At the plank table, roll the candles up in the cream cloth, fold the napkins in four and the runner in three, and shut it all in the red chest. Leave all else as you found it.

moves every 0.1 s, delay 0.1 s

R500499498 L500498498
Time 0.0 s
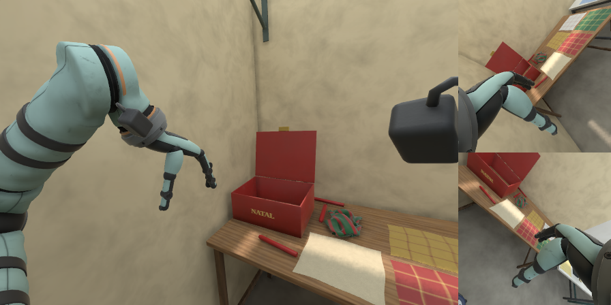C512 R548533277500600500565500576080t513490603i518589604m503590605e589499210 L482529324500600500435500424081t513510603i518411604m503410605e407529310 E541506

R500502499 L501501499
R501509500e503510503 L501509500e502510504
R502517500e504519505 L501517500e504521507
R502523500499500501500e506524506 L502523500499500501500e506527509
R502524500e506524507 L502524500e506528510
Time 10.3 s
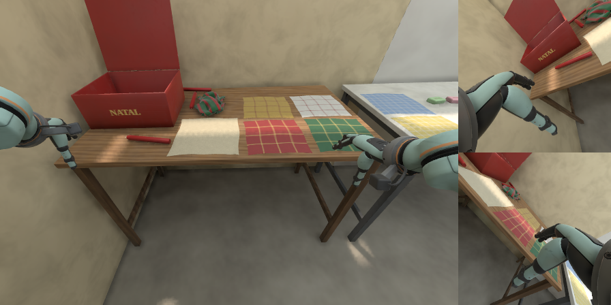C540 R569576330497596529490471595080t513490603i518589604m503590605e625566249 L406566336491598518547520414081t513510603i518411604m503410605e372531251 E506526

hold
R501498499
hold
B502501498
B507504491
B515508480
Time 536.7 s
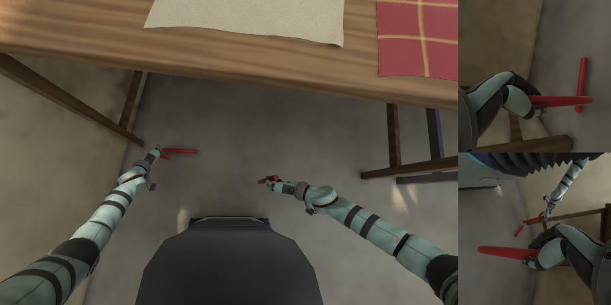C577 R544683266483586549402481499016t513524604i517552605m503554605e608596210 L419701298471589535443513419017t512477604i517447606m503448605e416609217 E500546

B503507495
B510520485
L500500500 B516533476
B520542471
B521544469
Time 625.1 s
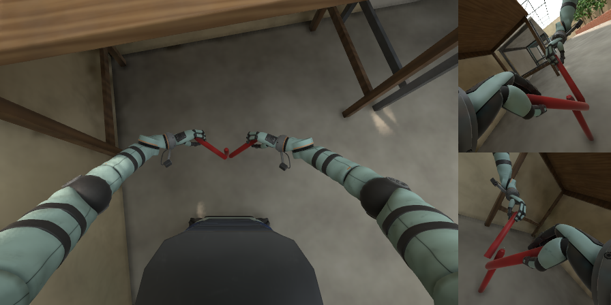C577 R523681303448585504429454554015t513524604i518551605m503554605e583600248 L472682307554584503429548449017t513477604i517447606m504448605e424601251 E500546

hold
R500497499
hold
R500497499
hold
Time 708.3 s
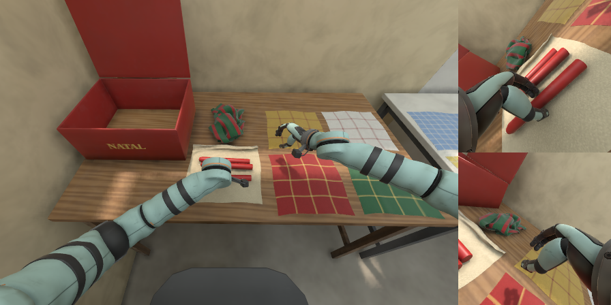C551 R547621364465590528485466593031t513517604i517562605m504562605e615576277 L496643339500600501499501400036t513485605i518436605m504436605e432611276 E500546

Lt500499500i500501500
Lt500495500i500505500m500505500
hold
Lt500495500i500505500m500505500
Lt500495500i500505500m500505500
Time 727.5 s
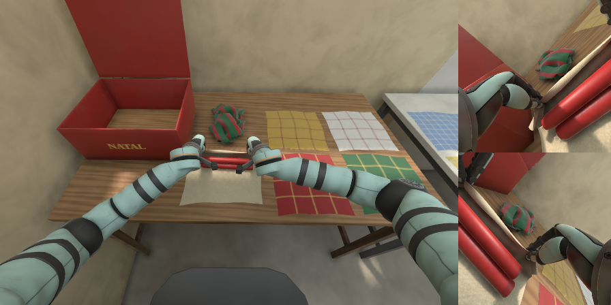C551 R521634361497593537492463593000t513533605i519542605m502538604e590590289 L476634363502593537495537407000t511466606i518460605m502459607e418607276 E500546

R499496491508502501500 L500496491508500500500e494503492
R500497491508501500500 L500497491508500500500
R500498492508500500500 L500498492508500500500
R500498492508500501500 L500499491508500499500
R500499491508500501500 L500499491508500499500
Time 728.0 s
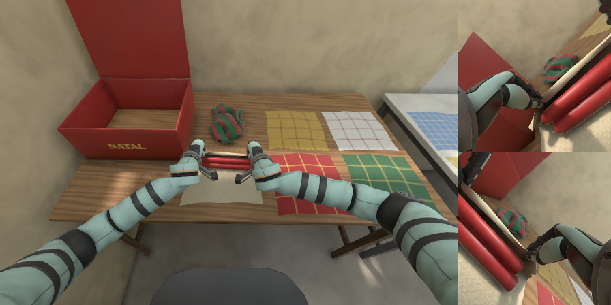C551 R521633357496586550494450586000t513534605i519542605m502538604e591595284 L476633359503586550496550414000t511466605i518460605m502459607e416610270 E500546

R500499490508500501500 L500499491507500500500
R500500492506500500500e501504496 L500499493506500500500
R500500495504500500500 L501499495504501500500
L500499497
L500499498501500500500
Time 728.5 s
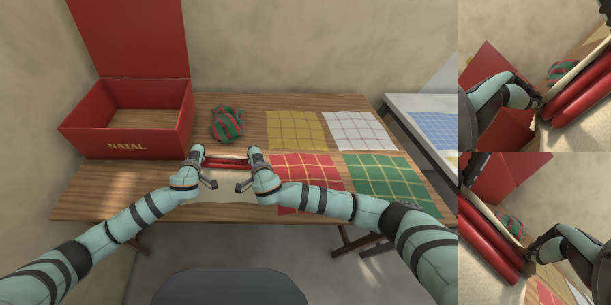C551 R521633354496581558494442581000t513534605i519542605m502538604e592597281 L476632357503582558495558419000t511466605i518460605m502459607e415612266 E500546

R500498499
R500498498 L500499499
hold
hold
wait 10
R501499498499501500500t503527487i496481490m502494496 L500499499499500500500t505470486i497516491m502511493
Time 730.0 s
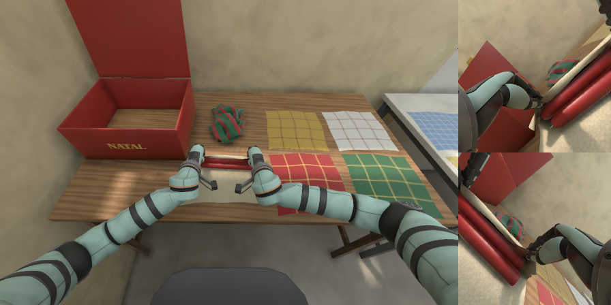C551 R521633354496581558494442581000t513534605i519542605m502538604e592597281 L476633357503581558495558419000t511466605i518460605m502459607e415612266 E500546

R501499498497501500500t502515493i498492496m501501498 L499500498497499500500t504483493i499506497m501503496
R500499496494500499500t500499498i499506499m500510500 L499500496494499500500t502501498i499492500m501490500
R500500494491500499500t500490500i500513500m500513501 L500500494491500501500t502511499i499486500m500491498
R500500493489500499500t500488500i499514499m500514501 L500500494489500501500t502514499i499485500m501487499
R500499493488500499500t500489501i499511500m501511501 L500500493487500500500i499488500m501491499
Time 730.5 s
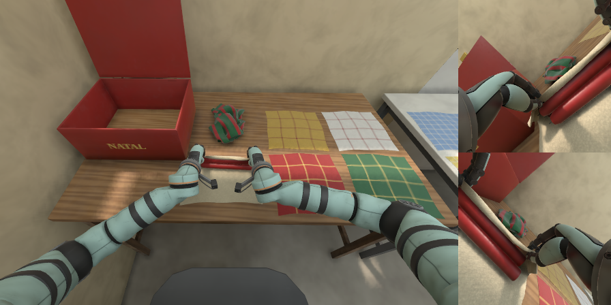C551 R521634352497587549494451587006t513530604i519550605m502548604e592597282 L476634355502587549496549413006t512469604i518451605m503451605e415612267 E500546

R500499493488500499500t500495500i499504500m501505500e500493506 L500499492487500501500t500505500i500496500m500495500e501496507
R500499493488500499500t500499500i499500500e500492507 L500498492489500501500m500499500
R500498493490500500500 L500498493490500500500i500502500m500501500
R500497493492500500500i500499500 L500497494491500500500
R500494494492500499500 L500493494492500501500t500499500
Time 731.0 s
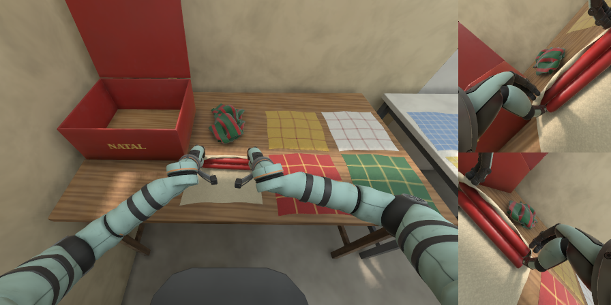C551 R521634348498596529494471595020t513523604i517556605m503556605e593594284 L476634351502596529495529404021t513477604i518444605m504444605e417611269 E500546

R500490494491500499500 L500490493491500501500
R500487491490500499500 L500487491490500500500
R500486489490500499500 L500486489491500500500
R500490492 L500490492494500501500
hold
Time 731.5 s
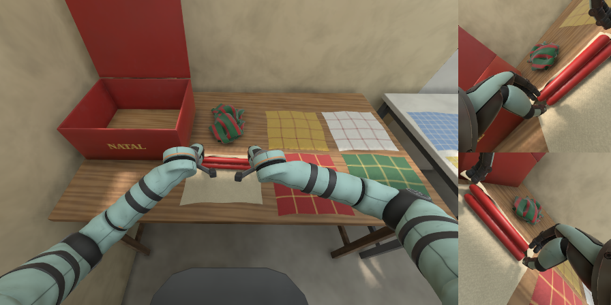C551 R521629343499599513493487599020t513523604i518556605m503556605e593591286 L476629346501599513495513401019t513477604i517445605m504445605e420611271 E500546

R500498499
hold
hold
hold
R500497506497500500500t500504500i500496500m500496500 L500497506498500500500t500496500i500504500m500504500
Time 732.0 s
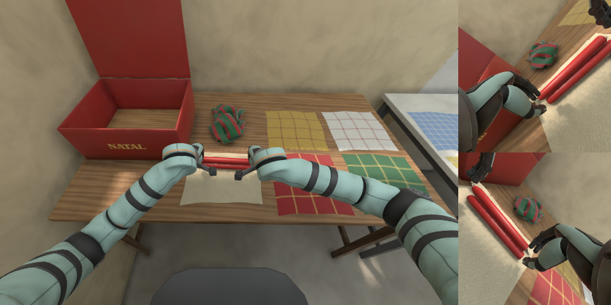C551 R521629343499599513493487599020t513523604i518556605m503556605e593591286 L476629346500599512495512401019t513477604i517445605m504445605e420611271 E500546

R500496513494499499500 L500496514495500500500
R499496518493498499500t500504500i500496500m500496500 L501495520493500500500i500504500m500504500
R499495521492498500500t500504500i500496500m500496500e492484516 L501495522493500500500t500496500i500504500m500504500
R500496523492498500500t500504500i500496500m500496500 L500496523493500500500i500504500m500504500
R500497523492498499500t500504500i500496500 L500497523492500500500t500497500
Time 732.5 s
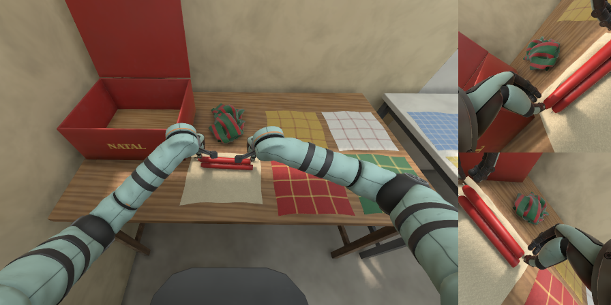C551 R521627353500600498490502600008t513529604i518550605m503550605e588584293 L476628356500600499495499400008t513471604i517451605m504451605e426605281 E500546

R499499522492499499500t500506499i500496499 L500499522492500500500t500497499i500502499m500501499
R499502522493500500500t500501500i500499500 L500503522493500500500t501490497i500507498m500503499
R500507522493500499500t500505499i500497499m500498500 L500507520493500500500t500499500i500501500m499500500
R500511520493500499500t501511496i499493498m500496499 L500511518493500501500t500494498i500504499m500502500
R500515515495500499500t500501500i500499500m501500500 L500515514495500500500t501489496i500507497m500504499
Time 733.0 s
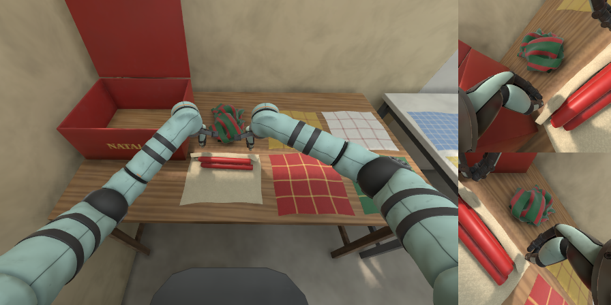C551 R521631365502598482490518598000t513535603i517545604m503547605e578580299 L476631368499598483495482402000t513466603i517455604m503453604e433596292 E500546

R500518510496500499500t500496501i500502501m500501500 L500517509497500500500t500502501i500499501m500499501
R500515504m500502501 L499514504498500500500t500502501i500499500m500499500
R500510501499500500500 L499509500t500506502i500497501m500497501
R501505499 L500504499
hold
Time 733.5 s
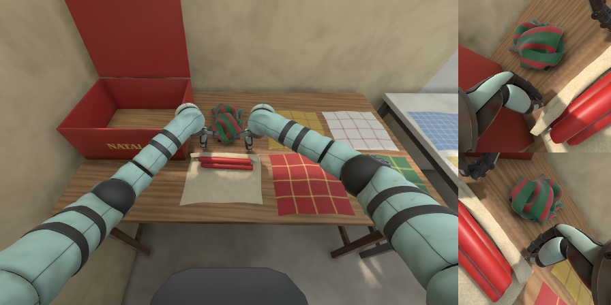C551 R521639368502597477490523597003t513532604i517547605m503548605e572582300 L476639371500598478495478402002t513468604i518453605m504453605e436594294 E500546

hold
hold
R500503496493500499500t500504500i500495500m500495500 L501503493492500501500t500496500i500505500m500504500
R499507492487500498500 L501507488485500502500
R498507493489500499500t500504500m500495500 L500507490487500501500t500496500i500505500m500505500
R499506495493500499500t500501499m500499499 L500506494493500501500t500496500i500506499m500505500
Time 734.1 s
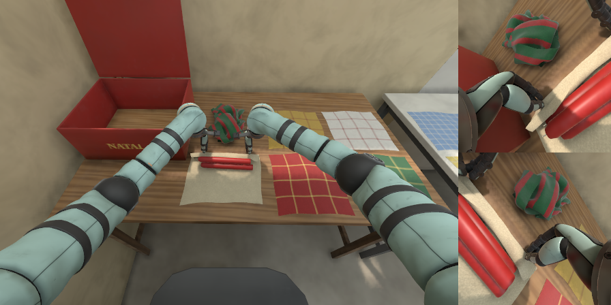C551 R521641366504594466490534593000t513534604i518544606m503544605e567581301 L477641367498594465495465406000t513466604i518456606m504455605e440592296 E500546

R500504497t500506498i500495498m500498499 L500504497497500501500t500496500m500505500
R500502498t501509497i499493497m500498498 L500502497t500495500i500505498m500505500
R500501498500500500500 L500500498t500493500
Rm500499500 Lt501494498i499504499m500502499
Ri500494498 Lt501490496i498507498m500502498
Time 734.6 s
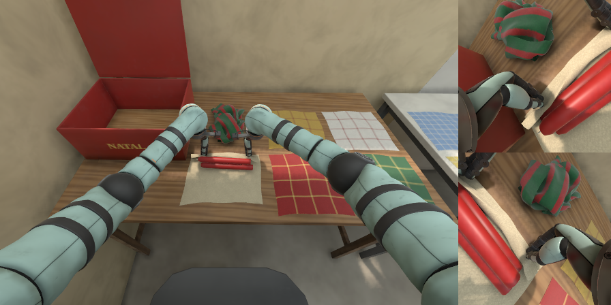C551 R520644365505592462490539592000t512536604i517542605m503541604e565581301 L476643366497592461496461408000t512465606i519458605m503460606e441591296 E500546

Lt501489496m500503498
hold
Li499507497
R501498500 L500498499501500499500
R501498502502500501500 L499498502503500499500
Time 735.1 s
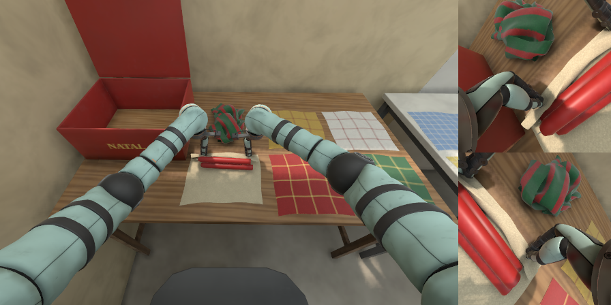C551 R521644365505592462490539592000t512536604i518542605m503542605e565581301 L477643367498592461495461408000t511465605i517461604m503460605e441591296 E500546

R501498505504500501500 L499499505505500499500
R501499507506500501500 L499499507506500499500
R500499508508500501500 L500499509507500500500
R500499509509500501500 L500499510509500500500
R500499510509500501500 L500499510510500499500
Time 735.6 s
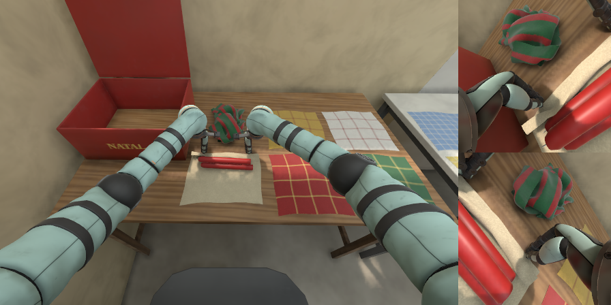C551 R521644371503596473490527596000t512536604i518542605m503542605e566582301 L477644372499596473495473404000t511465605i517461604m503460605e440592296 E500546

R501499510509500501500 L499499510509500499500
R501498510509500501500 L500498510509500500500
R500498510509500501500 L501497510509500500500t502498500i500497501m501498500
R500498509508500501500 L500498508508500499500
R500498507506500501500 L500498507506500499500
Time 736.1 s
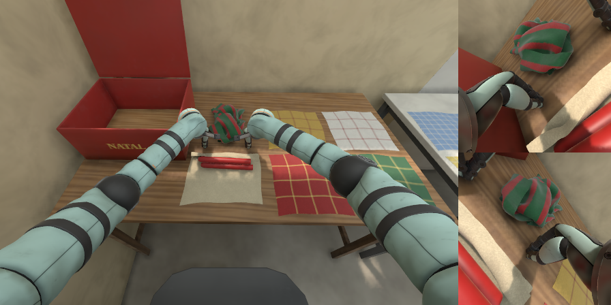C551 R521644377501599489489511599000t512536604i518542605m503542605e567583300 L477644379500599489495489401000t511466606i517459605m503459606e439592295 E500546

R500498505505500500500t501502499i499497499m501500500 L500498505505500500500
R500498502503500500500m501500500 L500498502t501497499
R500499500t500502499i500497499m500500499 L499498500
R500498499501500500500i500497499m499500500 L500498500501500500500
R500498499 Lt501497499i500501500
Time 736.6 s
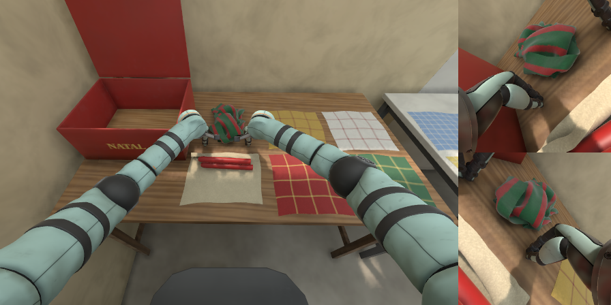C551 R521644380501600494489506599000t512535604i518543606m504542604e567583300 L477644381500600494495494400000t512465605i517458605m504458606e439592295 E500546

hold
Li501500500
Lt501497499i500501500
Rt501503499 Li500502499m500501499
Lt501497499
Ri499497499
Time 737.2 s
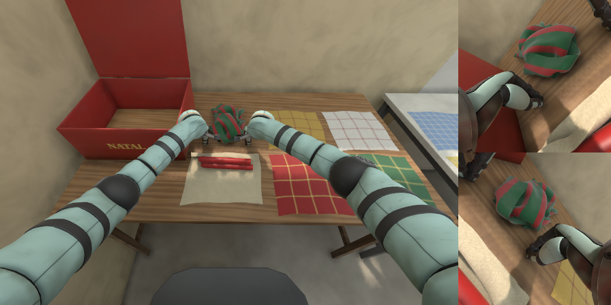C551 R521644380501600494489506599000t512535604i518543606m503542605e567583300 L477644381500600494495494400000t512465605i518459605m504458605e439592295 E500546

hold
hold
Ri500496499
Ri500497499
Li500499500
Lt501497499
hold
Ri500498499
Li501499500
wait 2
Lt500497499
Rt501503499 Li500498500
hold
Ri501500500
hold
Li500499500
Rt500504499m500499500
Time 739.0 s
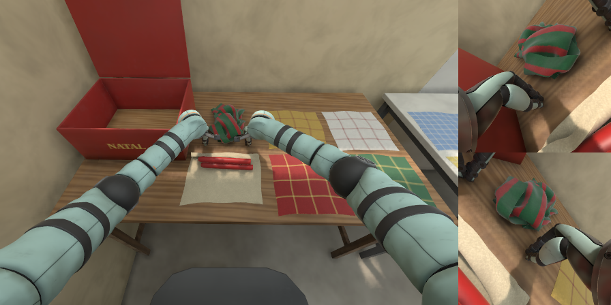C551 R521644380501600494489506599000t511534604i518541605m503542605e567583300 L477644381500600494495494400000t511466605i518459605m504458605e439592295 E500546

hold
hold
Ri499500500
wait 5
Rt501504499
hold
hold
hold
hold
R498494494498495500500 L508495494498502500500
R497491488495490500500 L514492488495504500500e505494504
R498491481491493499500 L510491482490503500500e503495503
R499491476487497497500 L503491476486501501500e503498502
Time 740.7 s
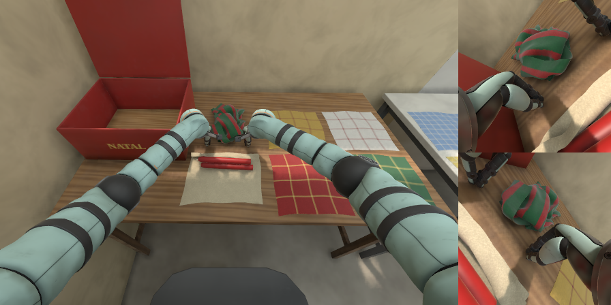C551 R520643376502599489481511597000t511535604i518541605m503542605e569582300 L480643378499599489491489401000t511466605i518459605m504458605e439592296 E500546

R499494475485499497500 L501494473484500501500
R499497476485500497500 L500497474485500501500
R500501482488500497500 L500502481489500501500
R500504490492501498500 L500504489492499501500
R500505495 L499505494
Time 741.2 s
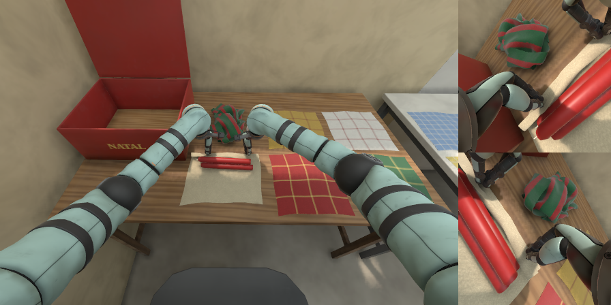C551 R520642365507594466480535592000t511535604i518541605m503542605e568581301 L481642365497594465491465407000t511466605i518459605m504458605e441592295 E500546

R500505497499500500500 L500505497t501491497i500505498m500505499
Rt501505498i500497499m501499499 Lt501490497
Rt502508497i500495498m501498499 L500499498t502490497i499505498
Ri499495498 Lt502490497i499504498
R500499499m500498499
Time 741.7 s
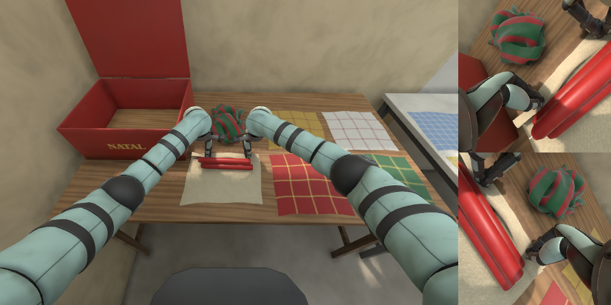C551 R520644364507593464481537591000t512535604i519540605m504542605e567582301 L481644365497593463492463407000t511465605i519461604m503460606e441593295 E500546

Rt502508498 Li499504498
Ri499495498 Lt503489497i498504498
L500499498
R500499498 L500500498
R500500497t502509497 L500500498
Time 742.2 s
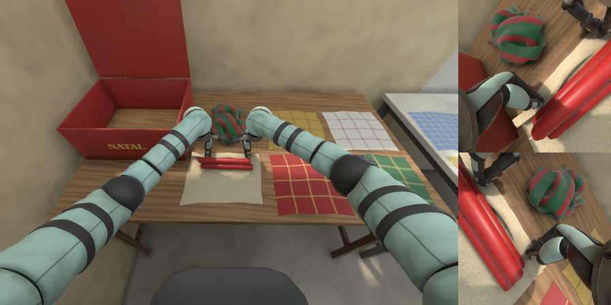C551 R520644364507593464481537591000t511535604i518540605m503541605e567582301 L481644364497593463492463407000t510465605i517462604m503460606e441593295 E500546

R500500497 L499500498i500505498
R501500498 L499500498
L500500498
R500500498 L500501498
hold
hold
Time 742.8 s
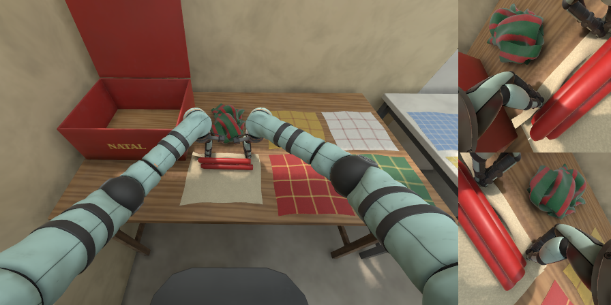C551 R520645364507593464481537591000t511535604i517539605m503541605e567582301 L480645365497593463492463407000t511465605i518462604m503461605e441593295 E500546

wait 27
R500500501 L500500500
R500500503 L500500502
R501500504 L500500504
R500500504t503509497 L500500504
R500500504 L499500504
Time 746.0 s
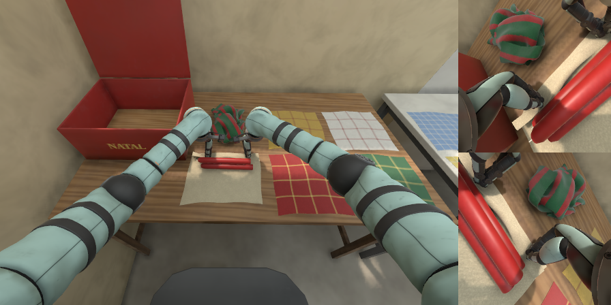C551 R520645366507593464481537591000t511535604i517539604m504541604e565581302 L481645366497593463492463407000t511465605i518462604m503461605e443591297 E500546

R501500504 L499500505
R500500504 L500500505
R500500504 L500500504
L499500502
hold
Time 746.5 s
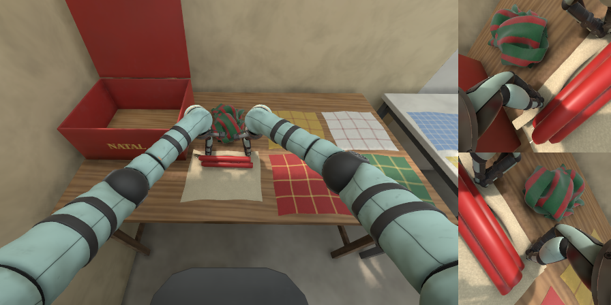C551 R520645368507593464481537591000t511535604i517539604m504541604e562580302 L481645369497593463492463408000t511465605i518462604m503461605e445589298 E500546

hold
hold
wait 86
R500499500
L499499499
hold
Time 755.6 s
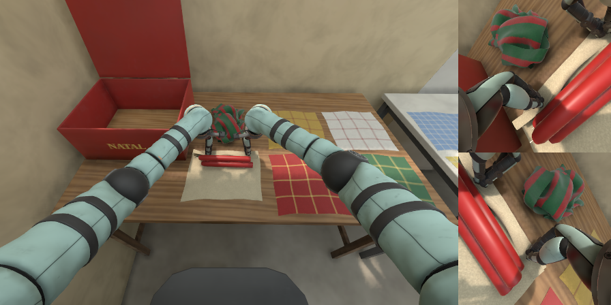C551 R520645368507593464481537591000t511535604i517539604m504541604e561580302 L481645369497593463492463407000t511465605i518462604m503461605e445589298 E500546

hold
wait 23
R501499500 L499499500
R501499501 L499499502
R500499502 L500499503
R500499502 L500499502
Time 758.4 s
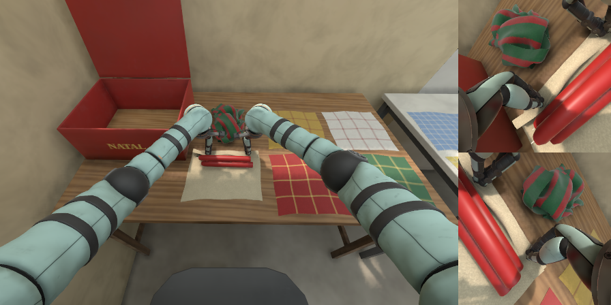C551 R520645369507593464481537591000t511535604i517539604m504541604e560580302 L480645370497593463492463407000t511465605i518462604m503461605e446587299 E500546

R500499502 L500499502
R500499502 L500499502
R500499502 L500499502
R500499502 L500499502
R500499501
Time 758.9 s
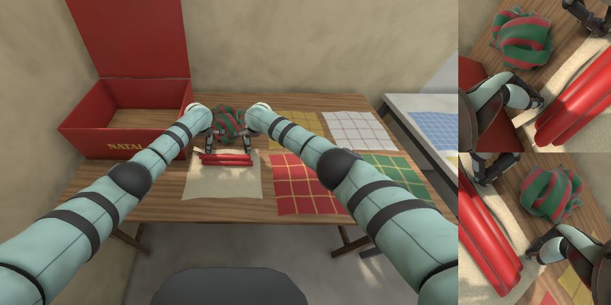C551 R520645371507593464481537591000t511535604i517539604m504541604e558578303 L481645371497593463492463408000t511465605i518462604m503461605e448585300 E500546

hold
hold
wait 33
R500498500 L499499500
R500498501 L499499501
R500499501 L500499502
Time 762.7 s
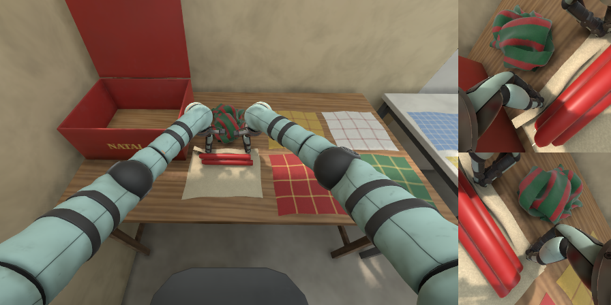C551 R520645372507593464481537591000t511535604i517539604m504541604e556578303 L480645372497593463492463407000t511465605i518462604m503461605e448584301 E500546

R501499501 L500499502
R501499501 L500499501
R500499501 L500499501
hold
R500499499
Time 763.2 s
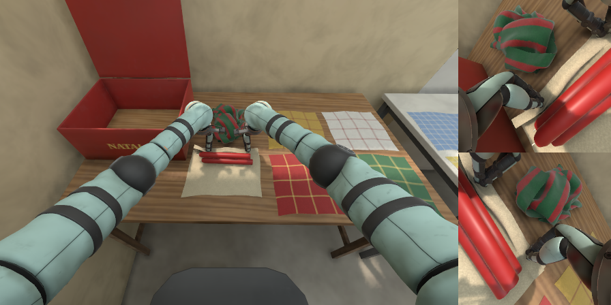C551 R520645373507593464481537591000t511535604i517539604m504541604e553577304 L481645374497593463492463408000t511465605i518462604m503461605e450581302 E500546

hold
hold
hold
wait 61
R501489499 L500488499
R500480499501500500500 L499476499502501500500
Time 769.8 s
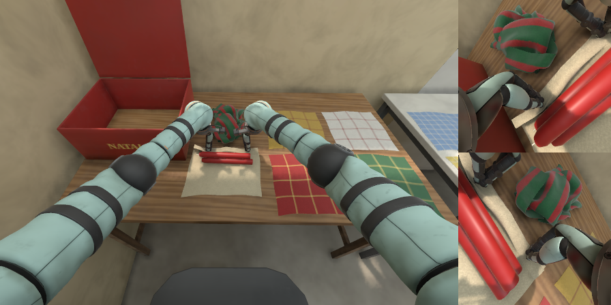C551 R520643373507593464481537591000t511535604i517539605m503541605e554576304 L481643374497593463492463407000t511465605i518462604m503461605e450582302 E500546

R500476497504498501500 L499470495507502499500
R500475493508496502500 L499469490512502499500
R500476489510495503500 L499473487512504499500
R500479489509496503500t502505499i500499500m500499500 L500479486508506498500t502498499i500497501m500498500
R500488493505497502500t502504499i501500500 L500488491504504499500
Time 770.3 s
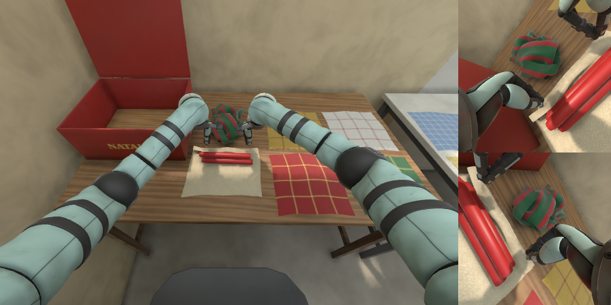C551 R520631371506597478474523594000t511535604i518540605m503541605e572578302 L480629370497598480485480403000t511465605i518461604m503460606e436592296 E500546

Rt502503499
R500499499500500500500i500499500
L500499499
Rt501504499i499498499 Lt501497499i499500500
Rt501503499
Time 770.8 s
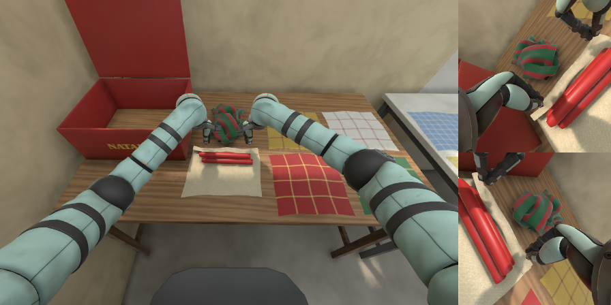C551 R520631370506598479473521594000t512535604i518541605m503542605e573578301 L480629369497598481484481403000t511465605i518459605m503458606e436593295 E500546

Lt502496499m500501499
Rt501503499i500501500 Lt502496499
R500498498i500501500 Li500502499
Li500501500
Lt501497499
hold
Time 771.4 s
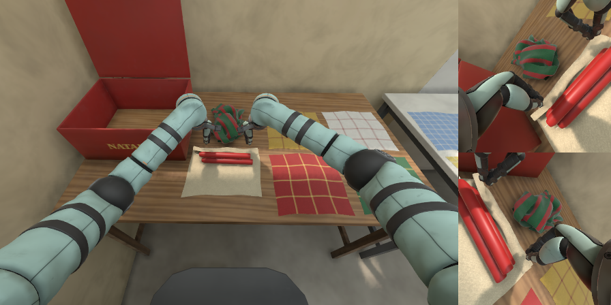C551 R520630370506598479473521594000t511534604i518540605m503541605e573578301 L480629370497598481484481403000t511465605i518458605m503458605e436593295 E500546

hold
R498495496502496501500t501503499 L502497492502506499500t501497499i501500500
R497492494504492502500t500493501i502511503m500509502 L504497486503512498500t501507501i501490502m500491502
R496493492504490502500t500472502i502531504m499530504 L503497484503514498500t501529502i502473503m498470504
R496495492503489502500t499459499i502545500m499541501 L504497484503514498500t500539501i503458501m500460502
R496496492503489502500t501461497i500536498m500538498 L503498484502514498500t501539497i500460497m501462498
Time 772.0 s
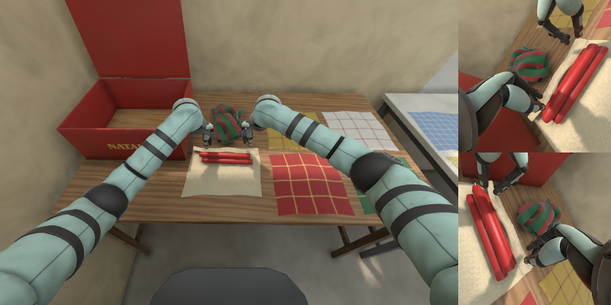C551 R518628368506599486459515590040t511513607i520565609m503566609e577580300 L482628364496599487465486407037t512486607i519438609m502434609e431597291 E500546

R496497492503489502500i498525495 L504498484502514498500
R496497493503489502500m501511497 L504498484502514498500t501512497i498486496m501489497
R497496492503489503500t501496499i499507498 L503498484502514498500
R497496492503489503500 L504498484503514498500
R496497492503489502500t501501500m500501500 L504498484502513498500m500499500
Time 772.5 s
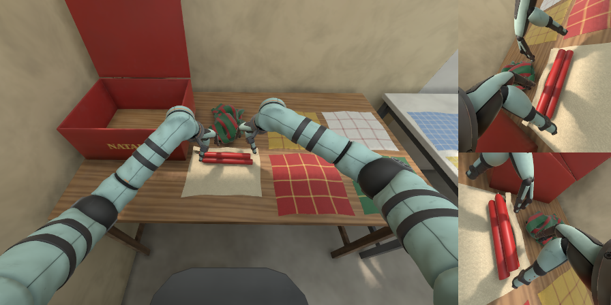C551 R516627364504600493440508580080t512488603i518590604m503589605e582581298 L484628355497600493441492420081t513510603i518414605m503411605e425601286 E500546

R496496492503489502500 L503498485502513498500
R497496492502490502500 L503498484502514498500
R496497493502490502500 L503498484502514498500
R496497493503489502500i500499500 L503498485502514498500
R496497493502489502500 L504499485502514498500
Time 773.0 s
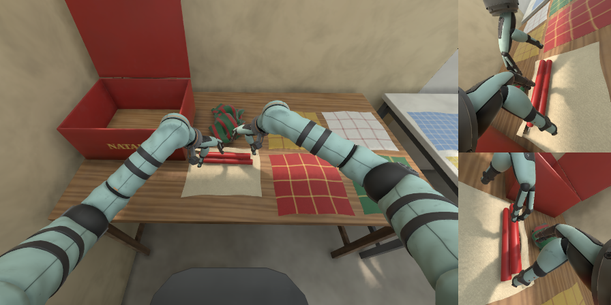C551 R514626361501600499425501566080t513490603i518589604m503590605e584583296 L486627347499600498421498438081t512511603i518414605m503410605e420602283 E500546

R495498494501489501500 L504500485502514499500
R495499496500488500500 L505503485501514499500
R494499496500488500500 L507507486500514499500
R494499496500489500500 L507508487500514500500i500497499
R495499497500489500500 L507508486500514500500
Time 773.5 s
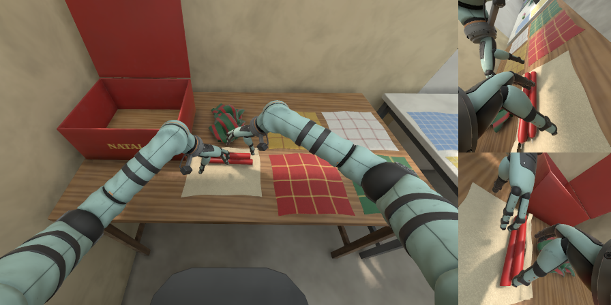C551 R511626359500600500412500547080t513490603i518589604m503590605e583583297 L489630340500600500407500462081t512511603i518414605m503410605e419604281 E500546

R495500496500489500500 L508508486500514500500
R495500496500489500500 L508508486500514500500
R495499496500488500500 L507508486499514500500
R495499496500488500500 L507509487499514500500
R494499496500489500500 L507510487500514500500
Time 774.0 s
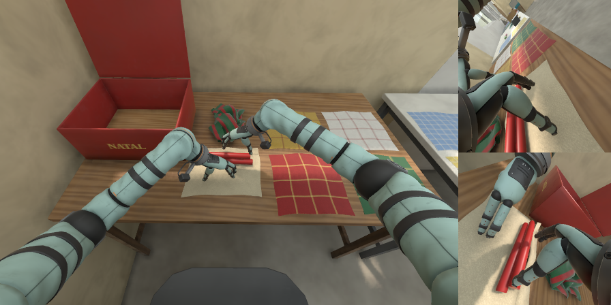C551 R508627357500600500404500526080t513490603i518589604m503590605e578582298 L493636332500600500401500489081t512511603i518412605m503410605e420604281 E500546

R494499497500490500500 L507512488500513500500
R496499497500492500500 L504514492500508500500
R498499497500494500500 L501514496
R499499498 L501508498
hold
